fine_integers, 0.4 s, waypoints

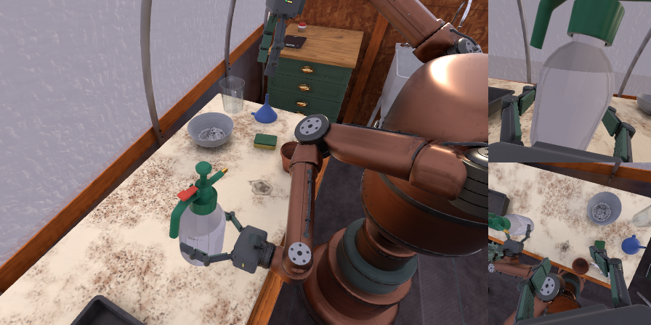R 548 21 433, 16 19 -97, 51 -86 -8, 92. L 593 406 137, 100 1 1, 1 -99 -13, 117. Camera 341 664 737, 28 -64 -72, -92 -39 -1
54841,2100,43318,-28832,-7748,-3097,9194,59315,40605,13744,-21380,1371,-21614,11678

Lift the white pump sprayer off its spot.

54592,12130,42126,-28593,-8602,-3244,9193,60231,34165,15044,-20819,3518,-22423,10731
